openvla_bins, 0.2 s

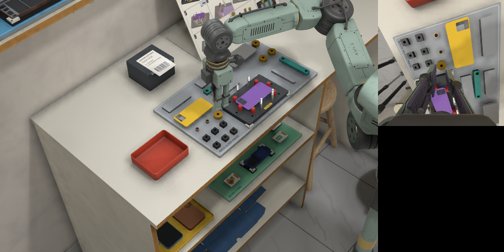R 89 -78 1630, 6 68 73, -49 -62 61, 21. Base. Camera 2080, -5 -68 -73

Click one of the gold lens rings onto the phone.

113 145 133 127 134 135 44 128 128 128
